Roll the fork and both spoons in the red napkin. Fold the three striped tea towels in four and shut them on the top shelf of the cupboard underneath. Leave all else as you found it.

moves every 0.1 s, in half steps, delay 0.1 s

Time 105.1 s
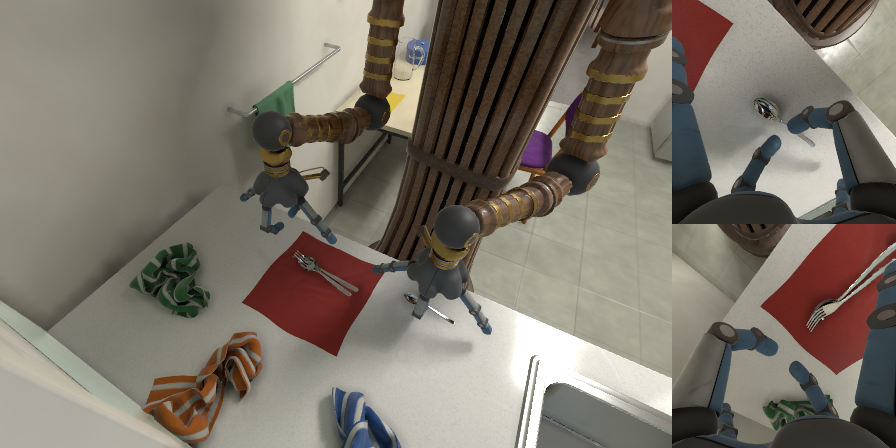C548 R468669405500600500449500414030t500475663i646500658m500525663r354500657e528632483 L558689357501600501556499583020t500520663i646500657m500481663r354500657e645631413

L500520504
L500514504
L499510502
hold
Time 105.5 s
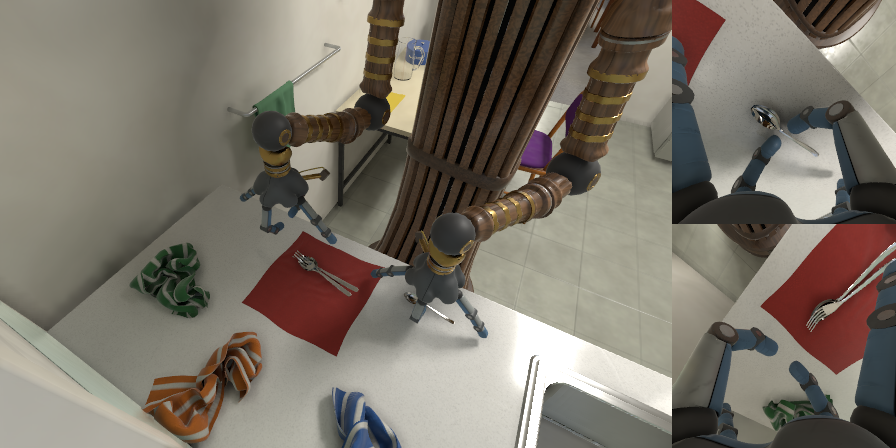C548 R468669405500600500449500414030t500475663i646500658m500525663r354500657e528632483 L558694357501600500556499583020t500520663i646500657m500481663r354500657e645631413

L502500501
hold
hold
Lt500497500m500503500
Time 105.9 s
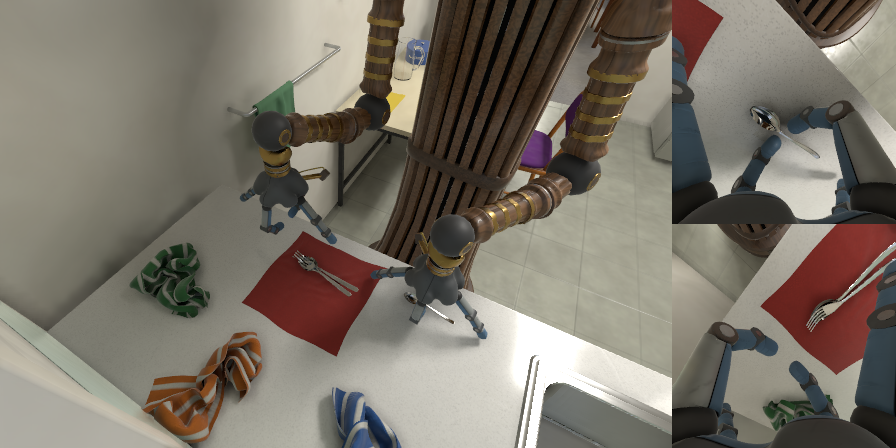C548 R468669405500600500449500414030t500475663i646500658m500525663r354500657e528632483 L558695357501600500556499583020t500520663i646500657m500481663r354500657e645631413

Lt500494500m500505500
Lm500505500
Lt500494500m500505500
Lt500494500m500505500
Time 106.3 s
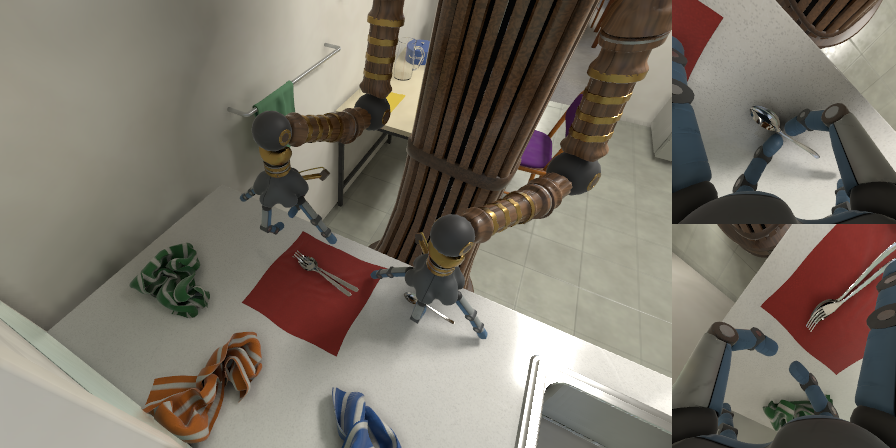C548 R468669405500600500449500414030t500475663i646500658m500525663r354500657e528632483 L558695357501600500556499583010t500515663i646500657m500485663r354500657e645631413

Lt500494500m500505500
Lt500494500m500505500
Lt500499498m500502498
Lt500498497i496500504m500505495r503500503
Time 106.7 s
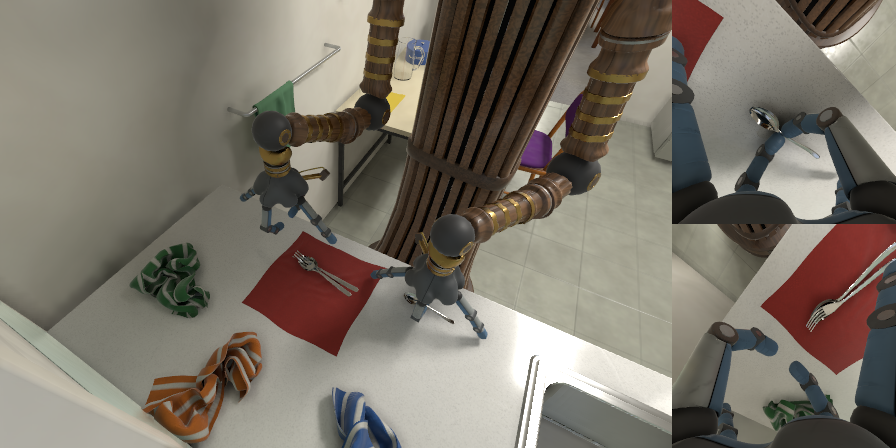C548 R468669405500600500449500414030t500475663i646500658m500525663r354500657e528632483 L558695357501600500556499583001t500509664i646500657m500488664r354500657e645631413

Lt500498496i492500506m500506494r507500506
Lt500496497m500506496r508500506
Li492500506r508500506
Lt500497498i492500506r508500506
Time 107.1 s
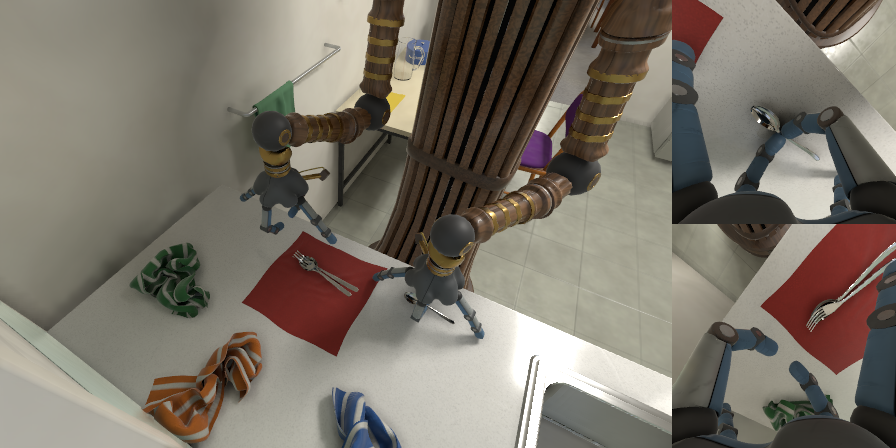C548 R468669405500600500449500414030t500475663i646500658m500525663r354500657e528632483 L558695357501600500556499583000t500509662i638500663m500489662r361500663e645631413

Li492500505r508500505
Li492500505r508500505
Li492500505r508500505
hold
